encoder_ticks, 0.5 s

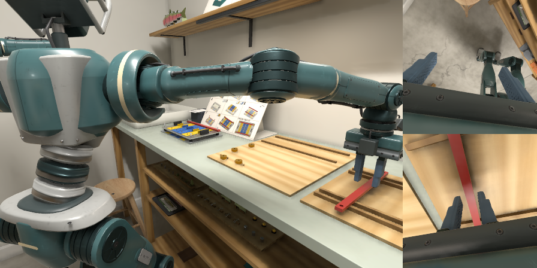R joints 72 107 -90 58 -76 79 -14, 152 -772 49, 0 0 -100, -61 -80 0, 28. L joints -12 115 26 111 118 -92 30, 365 370 236, 0 0 -100, 0 -100 0, 110. Torso joints 374. Base. Camera -458 -530 327, 92 29 -28, 29 -96 -3
2872,3268,1023,2704,1181,2942,1892,28,1911,3361,2346,3313,3387,1000,2393,110,374,0,0,2048

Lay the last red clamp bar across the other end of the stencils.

2871,3261,993,2700,1198,2916,1889,28,1911,3361,2346,3314,3387,1000,2393,110,374,0,0,2048
